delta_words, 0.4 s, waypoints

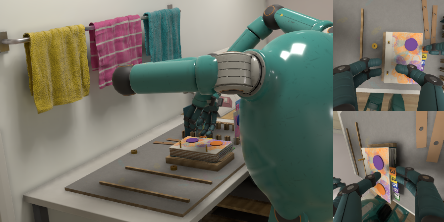R 96 560 1766, -34 77 -53, 40 63 66, 32, tips 0 -25 145, 12 24 146, -12 24 146. L 62 504 1624, -29 94 18, 54 1 84, 26, tips 0 22 129, 12 -21 131, -12 -21 131. Base. Camera 655, -2 26 97, 100 7 0

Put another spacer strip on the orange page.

R up 97 tipaway 17 ccw 12 tipright 2 close 1t500501501i500500500m500499500 L right 0 open 1t500500500i500501500m500500500 B500500500
